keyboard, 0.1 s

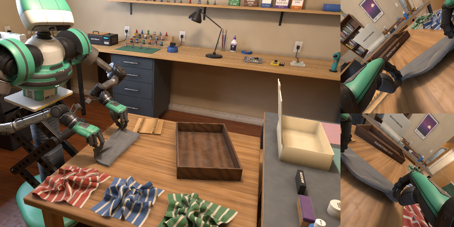R -289 626 976, 26 96 -5, 94 -27 -22, 0, tips 17 44 122, 23 56 125, 6 54 123, -10 43 56, -22 42 51. L -220 626 1176, 23 96 -13, -87 27 42, 0, tips 15 -40 123, 23 -52 125, 7 -52 124, -10 -43 56, -22 -42 51. Base. Camera 1425, 2 42 91, 100 -4 0

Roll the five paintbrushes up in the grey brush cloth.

R> a3 f3 w1 L> a3 f3 w1
